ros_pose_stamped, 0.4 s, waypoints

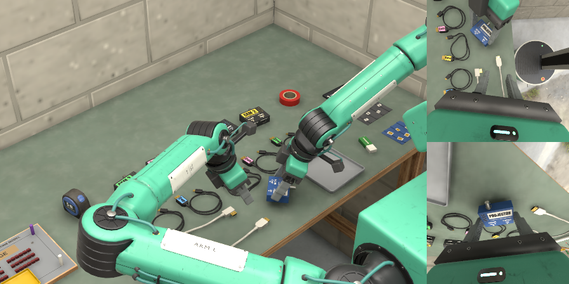R 569 -58 39, 31 27 -91, -68 73 -1, 69. L 530 88 126, -8 -41 -91, -98 20 0, 38. Camera -372 839 1209, 63 -47 -62, -61 -79 -2
right_pose: {position: {x: 0.5693, y: -0.0581, z: 0.0388}, orientation: {x: -0.361, y: 0.909, z: 0.070, w: 0.197}}
right_gripper: {position: 0.0693}
left_pose: {position: {x: 0.5300, y: 0.0881, z: 0.1259}, orientation: {x: 0.619, y: -0.756, z: 0.136, w: 0.162}}
left_gripper: {position: 0.0384}

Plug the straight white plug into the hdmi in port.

right_pose: {position: {x: 0.5689, y: -0.0581, z: 0.0328}, orientation: {x: -0.477, y: 0.854, z: 0.096, w: 0.185}}
right_gripper: {position: 0.0594}
left_pose: {position: {x: 0.5169, y: 0.0694, z: 0.0819}, orientation: {x: 0.707, y: -0.661, z: 0.185, w: 0.171}}
